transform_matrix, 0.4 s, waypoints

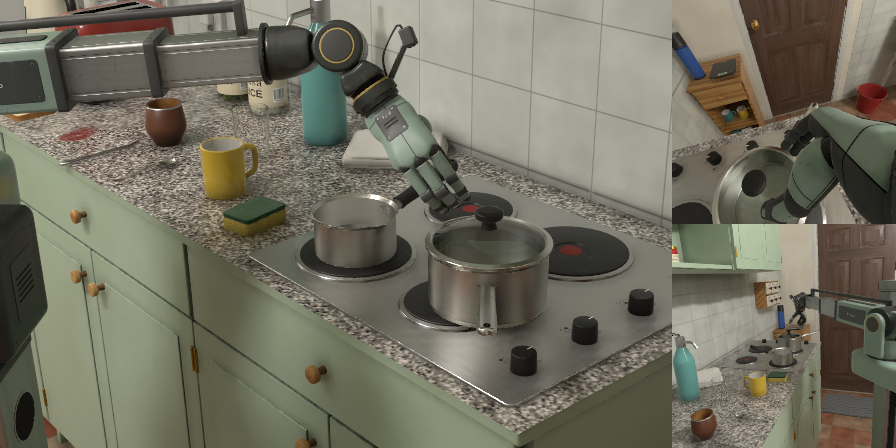R 21 -784 1100, 34 -53 -78, -94 -28 -22, 68, tips 15 5 124, 21 88 126, 4 88 125, -12 89 122. Camera -1401 -820 1672, 90 12 -41, 12 -99 -4
matrix: 0.101 -0.936 0.338 0.021 -0.801 -0.278 -0.531 -0.784 0.590 -0.217 -0.777 1.100; gripper: 0.068; thumb: 0.015 0.005 0.124; index: 0.021 0.088 0.126; middle: 0.004 0.088 0.125; ring: -0.012 0.089 0.122

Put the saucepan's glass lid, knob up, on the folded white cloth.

matrix: -0.008 -1.000 -0.006 0.043 -0.901 0.010 -0.434 -0.806 0.434 0.002 -0.901 1.107; gripper: 0.067; thumb: 0.015 0.006 0.124; index: 0.021 0.089 0.126; middle: 0.004 0.087 0.125; ring: -0.012 0.088 0.122
